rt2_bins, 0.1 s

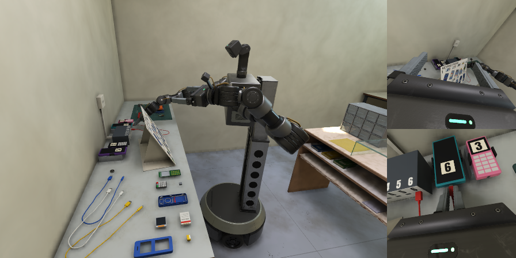R 845 -102 57, 73 22 -65, 29 -96 0, 11. L 347 518 483, 91 -41 -10, -38 -90 20, 110. Base. Camera 211 1334 696, 10 -91 -41, -99 -11 2

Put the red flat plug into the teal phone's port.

0 130 128 128 128 128 128 255 128 128 128 128 128 128 0 128 128 128
